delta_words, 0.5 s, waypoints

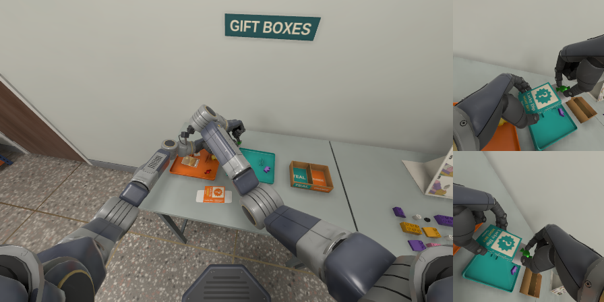R 46 499 488, 48 87 -13, 27 0 96, 6, tips 16 32 124, 16 62 125, 6 44 71, -10 40 63, -21 39 57. L -15 564 505, 89 39 -23, -26 2 -97, 51, tips 15 -13 124, 23 -79 125, 6 -79 125, -10 -43 56, -22 -41 51. Base. Head 0 49. Camera 648, 0 75 66, 100 0 0

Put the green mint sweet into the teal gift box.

R left 9 down 9 away 2 tipaway 0 close 3t500503499i500498499m500500501r500500500l500500501 L right 0 close 15t502468493i499514498m499518495r500500501l500500500 B500500500 E501500
